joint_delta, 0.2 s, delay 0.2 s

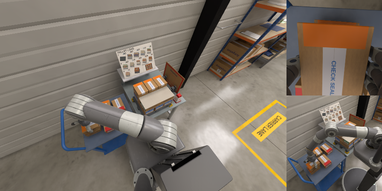R joints -51 71 -8 74 11 39 19, 498 487 122, -1 9 -100, 100 4 0, 109, tips 0 -68 176, 30 64 178, 0 64 178, -30 63 178. Torso joints 921. Base. Camera 6 128 1079, 51 -24 -82, -42 -91 0

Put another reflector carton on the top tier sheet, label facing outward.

R589378547690476424349485t500522500i500485500m500486500r500486500 B500500500
